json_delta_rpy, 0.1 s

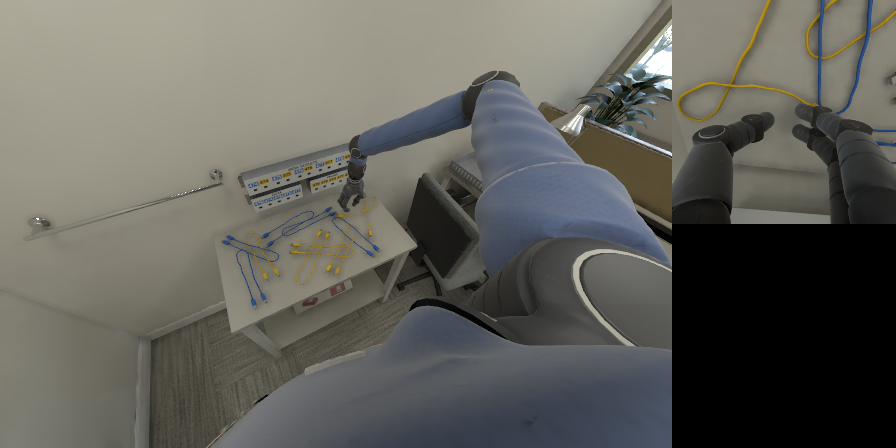R 809 -472 64, 9 1 -100, -9 100 1, 24, tips 0 -24 176, 15 23 178, -15 22 178. Base. Head -27 51. Camera 126 -43 911, 56 -28 -78, -45 -89 0

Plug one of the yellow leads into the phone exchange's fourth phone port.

{}
